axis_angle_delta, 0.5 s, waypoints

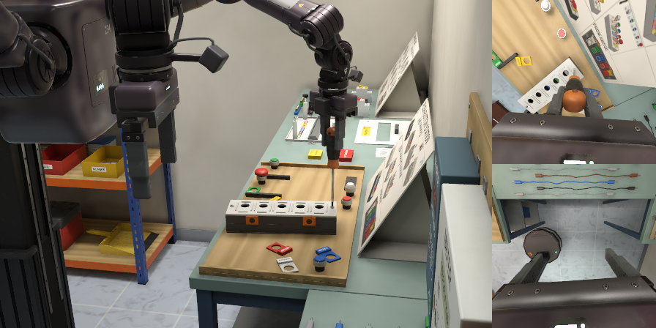R 380 -484 428, 0 0 -100, 0 -100 0, 110. L 592 203 231, 0 1 -100, 74 -68 -1, 31. Base. Camera 612 -1199 711, -15 92 -35, 99 14 -4

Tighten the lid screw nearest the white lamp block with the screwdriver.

right position: 0.0 0.0 0.0
left position: -0.2 0.2 -0.4; rotation: -0.01 0.01 -1.00 67.1; gripper: 2.2
base: 0.0 0.0 0.0
